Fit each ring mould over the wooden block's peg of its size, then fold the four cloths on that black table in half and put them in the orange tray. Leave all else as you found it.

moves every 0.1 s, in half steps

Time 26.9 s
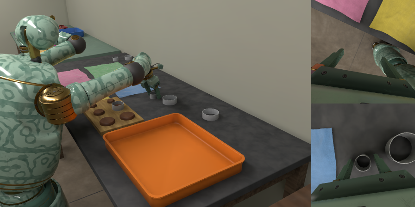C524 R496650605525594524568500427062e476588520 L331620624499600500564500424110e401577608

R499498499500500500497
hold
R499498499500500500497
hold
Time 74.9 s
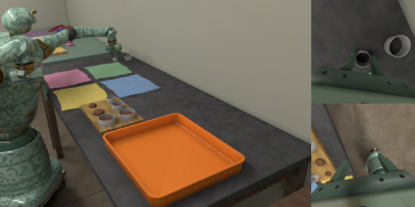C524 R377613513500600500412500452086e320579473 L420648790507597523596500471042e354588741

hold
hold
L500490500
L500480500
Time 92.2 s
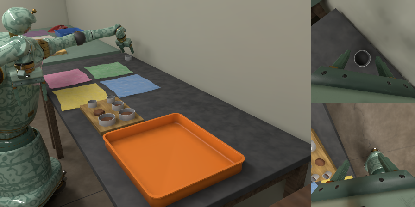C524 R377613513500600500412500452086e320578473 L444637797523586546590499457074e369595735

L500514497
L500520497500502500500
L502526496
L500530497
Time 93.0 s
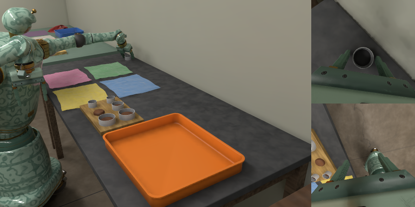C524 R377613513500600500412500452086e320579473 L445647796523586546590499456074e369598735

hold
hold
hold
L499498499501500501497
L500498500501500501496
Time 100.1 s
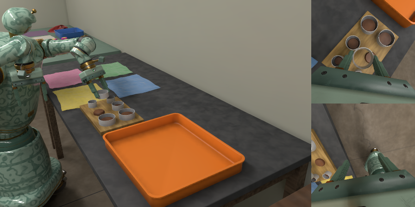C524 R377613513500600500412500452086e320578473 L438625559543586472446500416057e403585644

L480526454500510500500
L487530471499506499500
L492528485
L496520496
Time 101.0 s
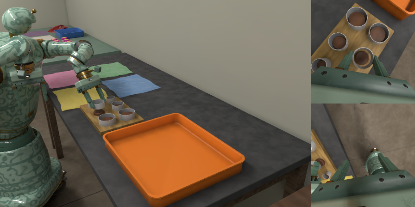C524 R377613512500600500412500452086e320578473 L434633549541586469440500420057e401590638

L499508501
L499514501
L499518501
L499518501
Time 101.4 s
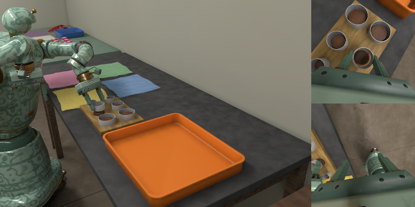C524 R377613512500600500412500452086e320578473 L434636549541586469439501420057e402592638

L497516500
L497514500
L499512501
L499510501
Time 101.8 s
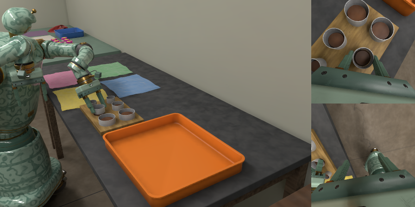C524 R377613512500600500412500452086e320578473 L434640549541586469439500420057e402593638

L500508500
L500506500
L499504501
hold
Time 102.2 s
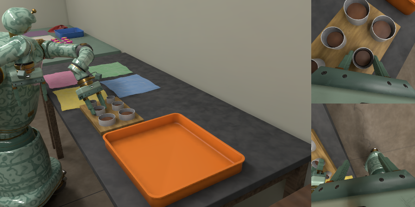C524 R377613512500600500412500452086e320578473 L434642549541586469439501420057e402594638

hold
hold
L500500500500500500511
hold
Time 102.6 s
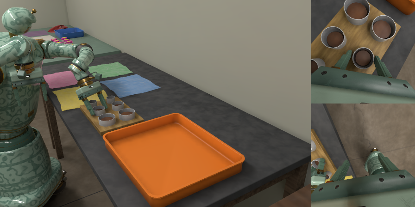C524 R377613512500600500412500452086e320578473 L434642549541586469439501420068e402594638

hold
hold
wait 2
L499488501
L499476501
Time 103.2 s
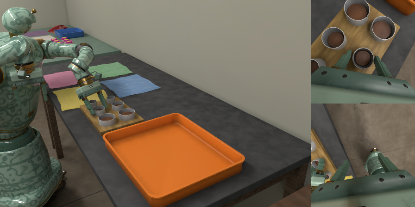C524 R377613512500600500412500452086e320579473 L434640549541586469439501420068e402594638

L499460501
L499444501499498501500
R504500504500502500500 L503430506499496501500
R511500506500504500500 L505422514500490503500
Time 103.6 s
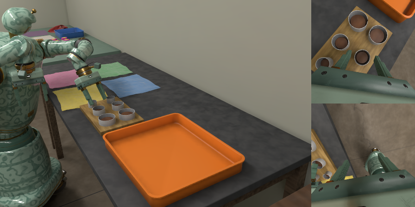C524 R378613513500600500412500453086e321578473 L434627550541586470442499419068e401587639

R523502514500506500500 L510438532501480507500
R531504520500510500500 L514462546500472508500
R538504522500512500500 L517478552498468510500
R538504522500510500500 L517488552499468511500
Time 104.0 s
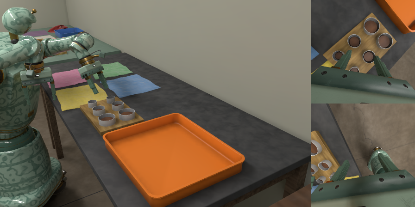C524 R386614517499600500409499459086e328576475 L438620560541589477460495408068e402580643

R537504520501510499500 L517494552499468511500
R537504520500512497500 L517498552501468510500
R537504523499512499500 L517498552501468510500
R537504523500510500500 L516500550499468511500e506500522
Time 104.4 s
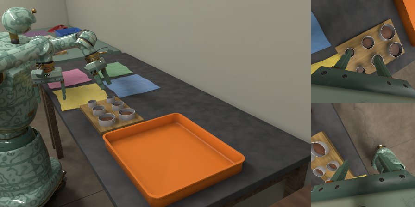C524 R394616522499600499405499468086e336574478 L442619572538592487484492402068e403578648

R537504520501512499500 L516502550499466511500e506506524
R537504520501512499500 L516504550499466511500
R538504522500510500500 L514504552501468510500
R538504522499510499500 L514504552501468510500
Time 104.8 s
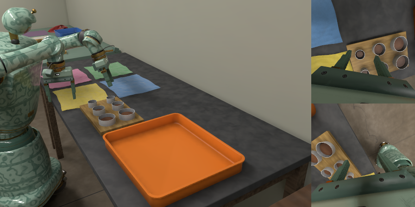C524 R403617527499600500403499476086e345573482 L445620583532595495510491401068e404578653

R536504522499512499500 L516502550499468511500
R536504522500512500500 L514502549498468510500
R538504522501510499500 L513504547500468508500
R537504523501510499500 L513504547501468510500
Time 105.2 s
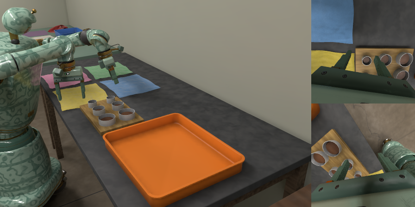C524 R412618531499600500401499484086e353572487 L449621594525597501535491407068e405578658

R537504523500512500500 L513502545499468511500
R537504523500512500500 L512502546498468510500
R537506523499510499500 L513504545498468510500
R537506523500510497500 L510506542498468510500
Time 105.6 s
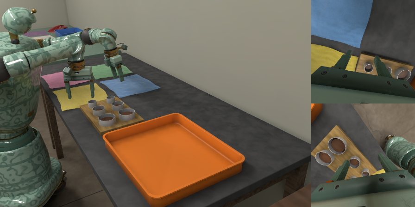C524 R420620536499600499400499493086e361572493 L452622604517599504558493419068e405579662

R537506523501512499500 L511504539500466508500
R537506523500512500500 L509504537500466508500
R537508523500510500500 L511504536497468508500
R537510526499510499500 L509506535497468508500e504514513
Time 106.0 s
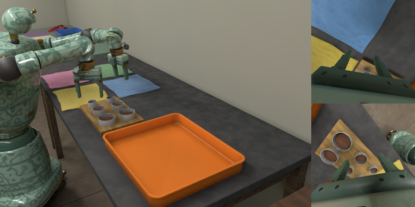C524 R427621541499600500400499500086e368573500 L454624611510599505575496434068e406580666

R537508526500510497500 L507506529498466507500
R537508526501510499500 L504506523497466505500
R535512527500510500500 L502506514496468504500
R535514530499510499500 L501508507496468504500
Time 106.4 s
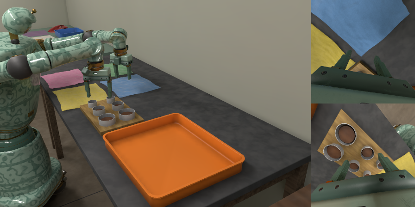C524 R437624548499600500400499509086e374575509 L456626616503600503591499458068e406582668

R534514529499508499500 L500510503497468503500
R531514526500508500500 L499508501497470503500
R526510523501506499500 L497506500497474503500
R520508520501504499500 L497504500499480501500
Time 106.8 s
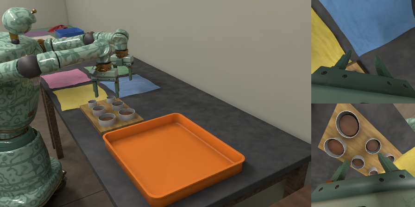C524 R444627553500600500401500515086e379577518 L456628617500600501598500478068e407585668

R515506514500504500500 L499502499497486500500
R509504510 L499502499497492500500
L499500501500496500500
hold
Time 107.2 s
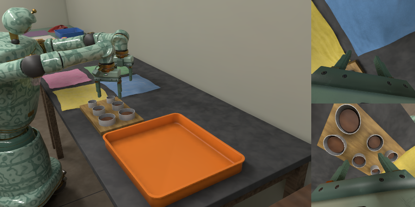C524 R446628555499600500401499516086e381578522 L456628617500600500599500484068e407585669

hold
R500498500
hold
hold
hold
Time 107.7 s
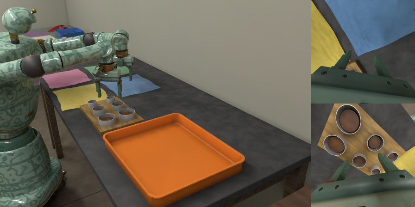C524 R446628555499600500401499516086e381578522 L456628617500600500599500484068e407585669

B501497506
B503491518
B506485530
L499500499 B508479541
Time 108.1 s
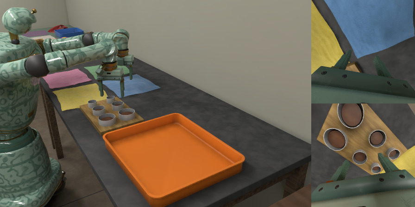C524 R449628559499600500401500511086e387578523 L456628622500600500599500489068e405585671

B510474552
B513470561
B514467567
B515464571
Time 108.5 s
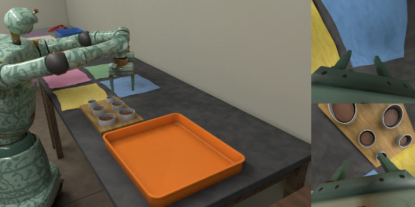C524 R460628577499600500400499493086e405578530 L455628639500600500600500507068e396585679

B516463574
B516463574
B515464573
B514466570
